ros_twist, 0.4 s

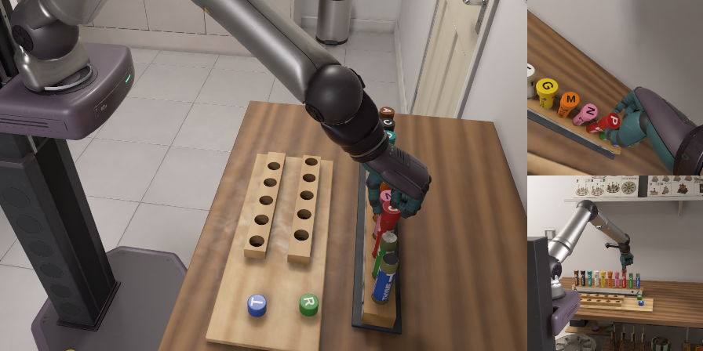R 722 -199 159, 0 0 -100, 100 -1 0, 16, tips 15 24 124, 15 66 126, 7 44 69, -9 40 61, -22 40 55. Base. Camera 613 -753 685, -14 74 -65, 98 18 -1

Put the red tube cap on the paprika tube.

twist: {linear: {x: 0.000, y: 0.001, z: -0.037}, angular: {x: 0.00, y: 0.00, z: 0.00}}
gripper: {position: 0.001}
thumb: {thumb_x: 0.000, thumb_y: 0.000, thumb_z: 0.000}
index: {index_x: 0.000, index_y: 0.000, index_z: 0.000}
middle: {middle_x: 0.000, middle_y: 0.000, middle_z: 0.000}
ring: {ring_x: 0.000, ring_y: 0.000, ring_z: 0.000}
little: {little_x: 0.000, little_y: 0.000, little_z: 0.000}
cmd_vel: {linear: {x: 0.000, y: 0.000}, angular: {z: 0.000}}
